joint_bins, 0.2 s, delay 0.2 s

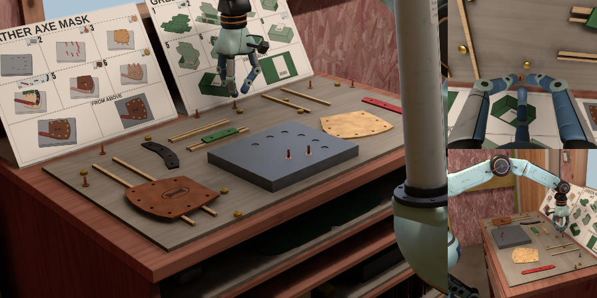R joints 7 56 55 1 61 -72, 638 -76 61, -1 0 -100, 42 91 0, 18, tips 0 -17 146, 15 9 147, -15 8 146. Torso joints 260. Base. Camera -636 973 630, 72 -57 -40, -63 -77 -4

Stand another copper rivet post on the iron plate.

128 129 126 128 129 128 33 128 128 128 128 128 128 128 128 128 128 128 128 128
